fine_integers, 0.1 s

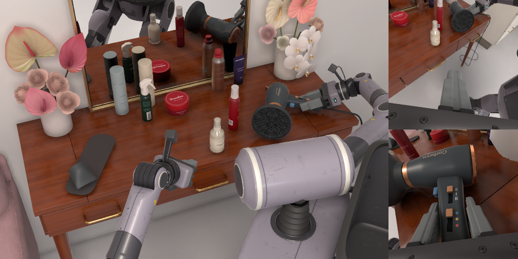R 205 -701 39, 84 33 -43, 29 -94 -15, 42. L 351 -84 252, -9 -82 -57, -99 11 0, 0. Camera -62 767 1242, 31 -67 -68, -91 -41 -1
20459,-70122,3853,-24224,-2481,-14858,4213,35061,-8369,25157,15345,-17169,8067,0

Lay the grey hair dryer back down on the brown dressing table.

20409,-70074,3409,-24082,-2457,-14975,3275,35037,-8316,25175,15343,-17169,8071,29
